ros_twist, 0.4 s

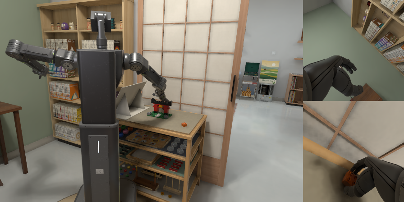R 599 -482 31, 0 0 -100, 67 -74 0, 41, tips 13 12 105, 20 66 105, 5 66 105, -8 34 55, -18 33 50. L 441 600 345, 54 45 -71, -55 -45 -71, 41, tips 13 -12 104, 20 -66 105, 5 -66 105, -8 -33 55, -18 -33 50. Base. Camera -1232 -242 578, 97 -6 -25, -5 -100 3

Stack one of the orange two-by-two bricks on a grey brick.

right_twist: {linear: {x: 0.000, y: 0.000, z: 0.000}, angular: {x: 0.00, y: 0.00, z: 0.00}}
right_gripper: {position: 0.029}
right_thumb: {thumb_x: 0.001, thumb_y: 0.017, thumb_z: 0.000}
right_index: {index_x: 0.000, index_y: -0.016, index_z: 0.000}
right_middle: {middle_x: 0.000, middle_y: -0.017, middle_z: 0.000}
right_ring: {ring_x: 0.000, ring_y: 0.000, ring_z: 0.000}
right_little: {little_x: 0.000, little_y: 0.000, little_z: 0.000}
left_twist: {linear: {x: 0.000, y: 0.000, z: 0.000}, angular: {x: 0.00, y: 0.00, z: 0.00}}
left_gripper: {position: 0.041}
left_thumb: {thumb_x: 0.000, thumb_y: 0.000, thumb_z: 0.000}
left_index: {index_x: 0.000, index_y: 0.000, index_z: 0.000}
left_middle: {middle_x: 0.000, middle_y: 0.000, middle_z: 0.000}
left_ring: {ring_x: 0.000, ring_y: 0.000, ring_z: 0.000}
left_little: {little_x: 0.000, little_y: 0.000, little_z: 0.000}
cmd_vel: {linear: {x: 0.000, y: 0.000}, angular: {z: 0.000}}
